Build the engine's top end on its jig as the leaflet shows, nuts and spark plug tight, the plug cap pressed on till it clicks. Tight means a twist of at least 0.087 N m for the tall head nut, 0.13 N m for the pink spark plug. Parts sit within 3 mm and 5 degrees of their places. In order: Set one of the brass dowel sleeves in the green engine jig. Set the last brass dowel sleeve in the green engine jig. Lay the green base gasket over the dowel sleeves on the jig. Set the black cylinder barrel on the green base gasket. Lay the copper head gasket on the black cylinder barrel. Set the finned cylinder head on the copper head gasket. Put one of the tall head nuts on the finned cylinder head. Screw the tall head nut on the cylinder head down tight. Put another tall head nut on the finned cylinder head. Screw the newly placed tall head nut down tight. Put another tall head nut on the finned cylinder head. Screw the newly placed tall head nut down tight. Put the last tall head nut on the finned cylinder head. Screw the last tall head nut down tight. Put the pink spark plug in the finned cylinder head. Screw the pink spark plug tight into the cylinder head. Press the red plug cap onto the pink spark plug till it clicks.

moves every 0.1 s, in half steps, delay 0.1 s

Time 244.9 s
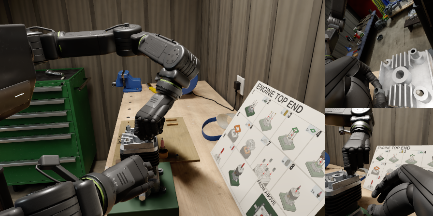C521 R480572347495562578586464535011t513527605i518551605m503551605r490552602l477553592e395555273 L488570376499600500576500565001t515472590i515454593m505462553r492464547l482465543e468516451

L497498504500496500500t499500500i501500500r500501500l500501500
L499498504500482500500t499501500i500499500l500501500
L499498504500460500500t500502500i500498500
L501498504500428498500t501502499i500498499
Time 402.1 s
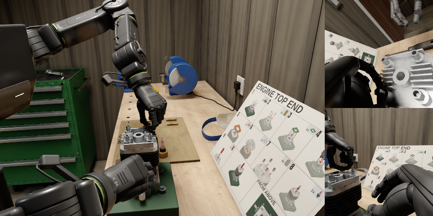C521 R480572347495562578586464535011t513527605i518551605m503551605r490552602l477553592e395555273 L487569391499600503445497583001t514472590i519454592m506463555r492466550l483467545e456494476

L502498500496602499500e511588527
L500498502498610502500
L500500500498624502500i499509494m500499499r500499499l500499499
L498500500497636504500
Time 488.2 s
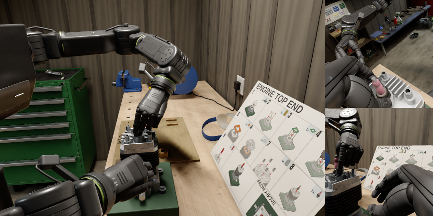C521 R480572347495563578586464535011t513527605i518551605m503551605r490552602l477553592e395555273 L480567383466594506526503597008t514476605i514448606m506463553r491464547l482465543e465516464

L500498502502494498500t500501500
L500498502502492498500t500501500i500499500
L499498504500476498500t500502500i500498500
L499500506500444500500t500502500i500497500e480478551
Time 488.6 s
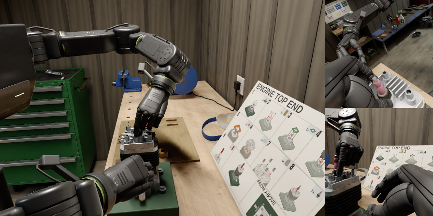C521 R480572347495562578586464535011t513527605i518551605m503551605r490552602l477553592e395555273 L481566383466594505520502598012t514478605i514445606m506463553r492465547l482465543e464516466

L498500508500412500500t499504500i499495500m500501504r500500503l500501501
L496500509500388498500t499502500m500501506r500501503l500502505
L494498509500382498500m500501506r500501506l500501504e459404551
L493496505496400499500m499500505e466388516
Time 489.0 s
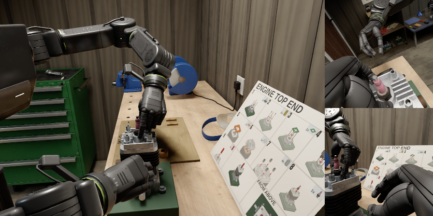C521 R480572348495563578586464535011t513527605i518551605m503551605r490552602l477553592e395555273 L481567384469594488465501594016t513481605i513441606m506464558r492466551l482467546e459507477

L493494503496424499500m499500504r500500503l500500501
L493496503498440500500m500500502r500500502l500500501e479392461
L493498503500448502500m500499501r500500502l500500501
L491498502500450502500l501500501e498508512
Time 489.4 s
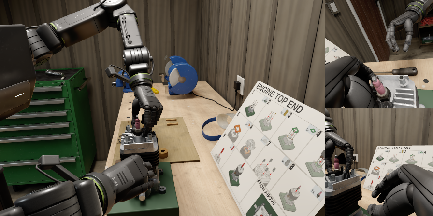C521 R480572347495562578586464535011t513527605i518551605m503551605r490552602l477553592e395555273 L480567384477594475431502572017t513481605i513440606m505464562r492466555l481467548e455489473

L491500504500434500500l501500501e510566533
L493500505500402498500m500500501l500500501e523582517
L497498505500370498500l500500502e537558469
L496496499499352496500t499501500e548516404
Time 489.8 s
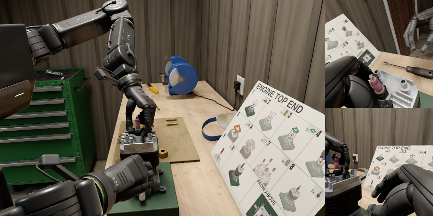C521 R480572348495563578586464535011t513527605i518551605m503551605r490552602l477553592e395555273 L479567384489594468405500532018t513481605i514438606m505463562r492466555l482467549e457498476

L496496499499368496500i499503499e541478376
L494496499499414494500
hold
hold
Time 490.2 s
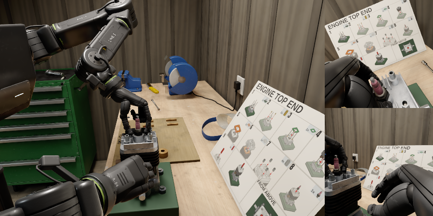C521 R480572347495562578586464535011t513527605i518551605m503551605r490552602l477553592e395555273 L480566383511594467403502475016t513480604i513441605m505463563r492466555l482467550e462495460

hold
hold
hold
hold
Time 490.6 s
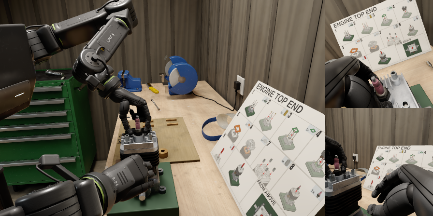C521 R480572348495563578586464535011t513527605i518551605m503551605r490552602l477553592e395555273 L480566384511594468404503474016t513480604i513441605m505463563r492466555l482467550e462495460

L500500502500502500500t500495500i500505500e496490497
L499500504500504500500e494484499
L499500504500506500500t500495500i500505500e494484499
L499498504500512500500t500496500i500505500
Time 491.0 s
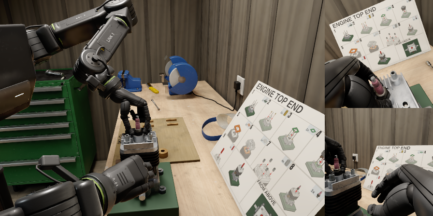C521 R480572347495563578586464535011t513527605i518551605m503551605r490552602l477553592e395555273 L480566384511594468403503476010t513477605i513445606m505463563r492466555l482467550e462493459

L502500502500538500500t500498499i500503499
L504500503500572500500t500492497i501509497m500500498r500500499l500500499e477504575
L504500503500606502500t501486495i502514495m500500497r500500497l500500498
L503500505500624502500t501483495i503516495l501500498e463512595
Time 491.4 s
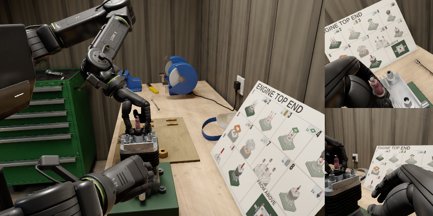C521 R480572347495562578586464535011t513527605i518551605m503551605r490552602l477553592e395555273 L480567384499594467400502508008t513476604i513447605m505463561r492466554l482467549e459493468

L504498503498610500500m500500497l501500498
L504496503496582499500t500485496r500500498l501500498
L502496500496556499500t500486496i502516494m500500497r500500498
L500498500498544500500r500500498l500500498
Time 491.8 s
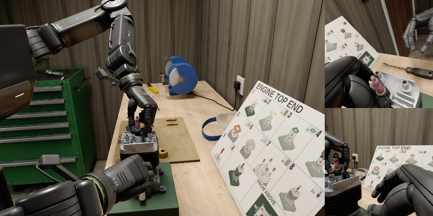C521 R480572347495563578586464535011t513527605i518551605m503551605r490552602l477553592e395555273 L480567384482594472419502558007t514475604i514446605m505463558r492466551l483467547e455492475

L498500502498540502500e495442456
L502498500498538500500t500485495m500500498r500500498l500500498e500468469
L502498498498536498500
L502498498498542498500e520598545
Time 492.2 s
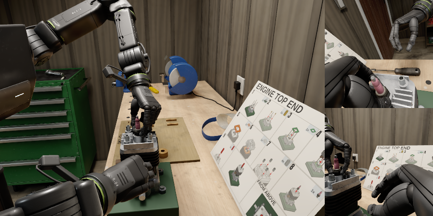C521 R480572347495562578586464535011t513527605i518551605m503551605r490552602l477553592e395555273 L480567383476594476434502575008t513475604i513447605m505463555r492467549l482467545e454486471

L502498498500564500500i502515495m500500498r500499498l500499499e528656555
L504498501500586502500
L502498498500610502500
L501498496498630502500
